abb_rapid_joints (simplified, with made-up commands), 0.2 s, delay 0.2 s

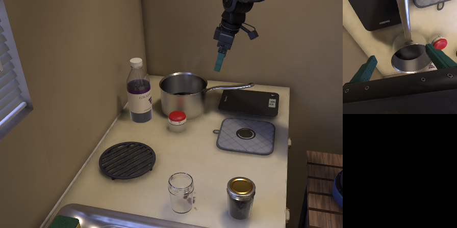R joints 7 8 -29 119 16 45 -46, 638 -383 201, 23 0 -97, 1 100 0, 110. Camera 454 865 789, 24 -80 -54, -96 -26 -4
MoveAbsJ [6.8,7.6,-29.3,118.8,16.0,44.6,-45.6], v10, fine, tool0;
g_MoveTo 110.0;

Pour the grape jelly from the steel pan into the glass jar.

MoveAbsJ [6.2,8.9,-28.0,119.9,18.5,41.2,-45.9], v40, fine, tool0;
